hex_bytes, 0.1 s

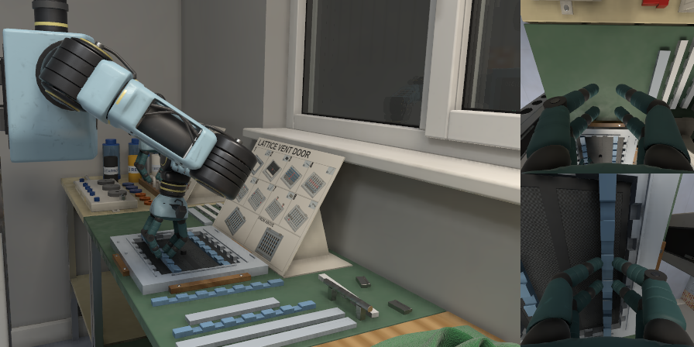R -218 388 1098, -16 98 -8, -87 -17 -46, 11, tips 19 -13 131, 19 14 131, -19 14 131, -19 -13 131. L -317 286 1471, 0 100 0, 89 0 46, 22, tips 19 19 131, 19 -19 131, -19 -19 131, -19 19 131. Base. Camera 421, 0 18 98, 100 -3 0

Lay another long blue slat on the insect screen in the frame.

8008078128547FF7FEFFF800800800800800800800800800800800800800800800800800800CD1800800800800800800800800800800800800800800800
